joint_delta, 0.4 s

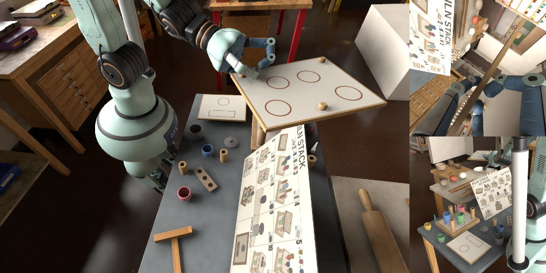R joints 13 -16 145 35 -28 -26, 428 -167 436, 82 -47 -34, 31 -15 94, 10, tips 0 0 146, 17 9 109, -17 10 108. Torso joints 312. Base. Camera 386 -554 705, -18 62 -76, 98 18 -9

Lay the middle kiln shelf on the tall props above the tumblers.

R500500502485495514512t500519487i501498501m500497501 B500500500
